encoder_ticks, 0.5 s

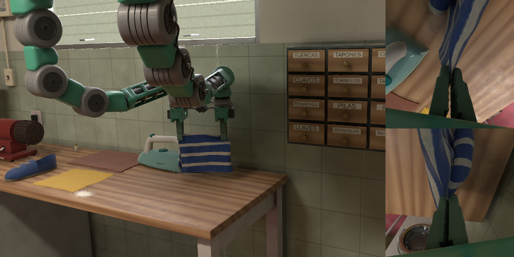R joints -20 41 5 48 140 117 43, 592 -26 158, 0 -1 -100, 89 46 0, 3. L joints -12 2 44 54 136 126 85, 516 130 156, 0 0 -100, -89 -46 0, 6. Torso joints 509. Base. Camera -844 -1056 579, 76 62 -20, 63 -78 -5
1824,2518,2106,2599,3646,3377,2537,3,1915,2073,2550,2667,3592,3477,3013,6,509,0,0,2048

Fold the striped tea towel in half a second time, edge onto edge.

1825,2577,2076,2541,3676,3326,2570,6,1925,2116,2528,2637,3605,3459,3012,0,509,0,0,2048
